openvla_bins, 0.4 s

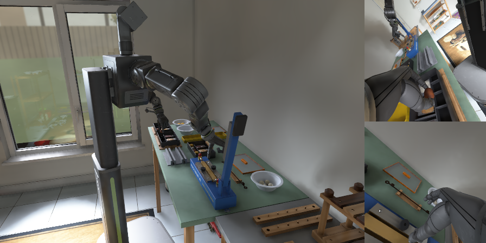R 170 162 1111, 2 95 32, 98 -7 16, 74, tips 13 -4 105, 20 83 106, 6 83 105, -9 34 55, -18 33 50. L -140 62 1583, 2 95 32, -50 -27 82, 13, tips 12 -21 105, 12 -55 106, 5 -37 59, -8 -34 52, -18 -33 47. Base. Camera 652, -2 -95 -32

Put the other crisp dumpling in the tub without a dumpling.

128 128 128 128 128 128 236 128 128 128 128 128 128 128 128 128 128 128 128 128 128 128 129 140 130 128 128 128 0 128 128 128 128 128 128 128 128 128 128 128 128 128 128 128 128 128 128
